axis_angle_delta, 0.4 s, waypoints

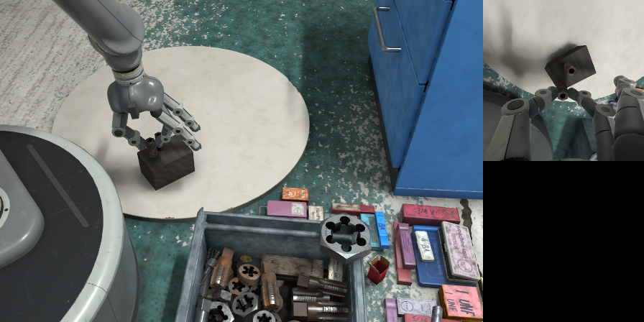R 447 98 152, 8 -5 -100, 83 -54 9, 14, tips 0 -22 175, 30 99 175, 0 16 178, -30 99 175. Camera 102 -667 929, 43 55 -72, 78 -62 0

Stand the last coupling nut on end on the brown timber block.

position: 0.3 0.1 -1.7; rotation: 0.27 0.96 0.00 1.8; gripper: 0.0; thumb: 0.0 0.6 -0.2; index: 0.0 0.0 0.0; middle: 0.0 -1.0 -0.4; ring: 0.0 0.0 0.0
